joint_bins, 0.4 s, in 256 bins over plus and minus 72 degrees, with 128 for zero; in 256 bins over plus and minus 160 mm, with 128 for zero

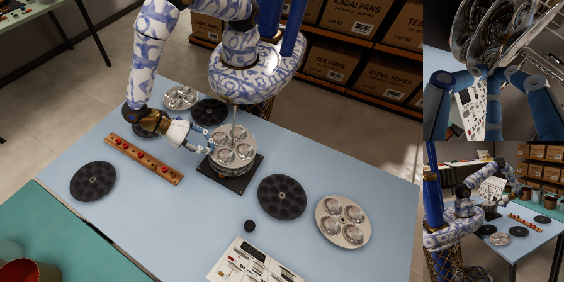R joints 7 54 -6 97 52 79 -156, 462 109 918, -29 80 -53, -18 49 85, 3, tips 0 -15 147, 7 5 146, -5 3 147. Torso joints 584. Base. Camera 783 338 1515, -48 -33 -82, -53 85 -3

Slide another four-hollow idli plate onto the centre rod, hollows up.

129 128 128 131 130 126 127 0 128 128 128 128 128 128 128 128 128 128 128 128 128
